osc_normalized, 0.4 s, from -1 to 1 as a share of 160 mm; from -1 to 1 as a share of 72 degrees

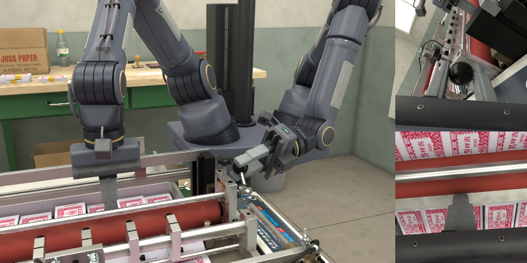R 426 -471 93, 0 0 -100, 0 -100 0, 0. L 429 -223 135, 29 -95 -13, -44 -1 -90, 31. Camera 1033 -507 427, -90 30 -31, 31 95 -1

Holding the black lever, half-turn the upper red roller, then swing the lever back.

[-0.010, -0.002, -0.089, 0.000, 0.000, 0.000, 1.00, 0.004, 0.001, -0.001, 0.000, 0.000, 0.000, 0.99]
